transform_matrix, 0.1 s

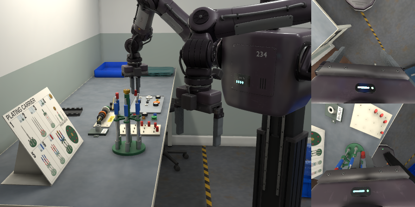R 122 -604 239, 0 0 -100, -93 37 0, 13. L 506 77 314, 0 0 -100, 0 100 0, 110. Base. Camera 1198 642 659, -67 -69 -28, -72 70 -1
right matrix: -0.368 -0.930 -0.004 0.122 -0.930 0.368 -0.002 -0.604 0.003 0.004 -1.000 0.239; gripper: 0.013
left matrix: -1.000 0.000 -0.003 0.506 0.000 1.000 0.003 0.077 0.003 0.003 -1.000 0.314; gripper: 0.110
base: 0.000 0.000 0.000

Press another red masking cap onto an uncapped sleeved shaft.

right matrix: -0.314 -0.949 0.001 0.157 -0.949 0.314 0.001 -0.588 -0.001 0.000 -1.000 0.272; gripper: 0.000
left matrix: -1.000 0.000 -0.002 0.506 0.000 1.000 0.001 0.077 0.002 0.001 -1.000 0.314
